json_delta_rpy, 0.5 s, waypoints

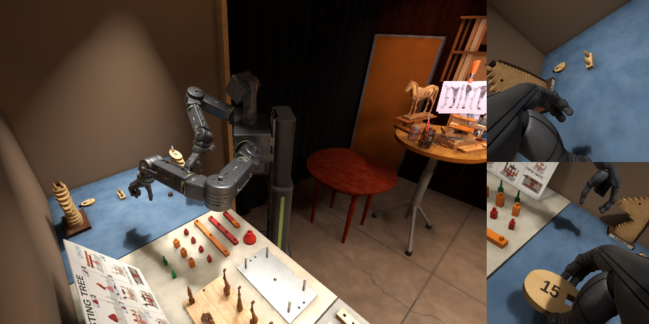R 319 125 120, -14 18 -97, 79 61 0, 39, tips 13 13 104, 20 65 105, 5 64 105, -8 34 49, -18 33 44. L 502 301 150, 0 0 -100, -92 39 0, 53, tips 12 -7 105, 20 -72 105, 5 -72 105, -8 -33 55, -18 -33 50. Base. Camera 96 1127 789, -1 -86 -51, -100 2 -2

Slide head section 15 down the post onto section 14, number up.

{"right": {"position": {"x": 82.8, "y": -67.5, "z": 129.1}, "rotation": {"roll": 0.9, "pitch": -0.6, "yaw": 0.2}, "grip": 0.30, "thumb": {"thumb_x": 1.0, "thumb_y": 10.0, "thumb_z": -1.0}, "index": {"index_x": -0.5, "index_y": -6.9, "index_z": -1.0}, "middle": {"middle_x": 0.1, "middle_y": -3.0, "middle_z": -1.0}, "ring": {"ring_x": 0.0, "ring_y": 0.8, "ring_z": -0.8}, "little": {"little_x": 0.2, "little_y": 0.8, "little_z": -0.8}}, "left": {"position": {"x": 0.2, "y": 0.0, "z": 0.0}, "rotation": {"roll": 0.1, "pitch": -0.2, "yaw": 0.2}, "grip": 0.65, "thumb": {"thumb_x": 0.0, "thumb_y": 0.3, "thumb_z": 0.0}, "index": {"index_x": 0.0, "index_y": -0.4, "index_z": 0.0}, "middle": {"middle_x": 0.0, "middle_y": -0.1, "middle_z": 0.0}, "ring": {"ring_x": 0.0, "ring_y": 0.0, "ring_z": 0.3}, "little": {"little_x": 0.5, "little_y": 0.0, "little_z": -0.8}}}
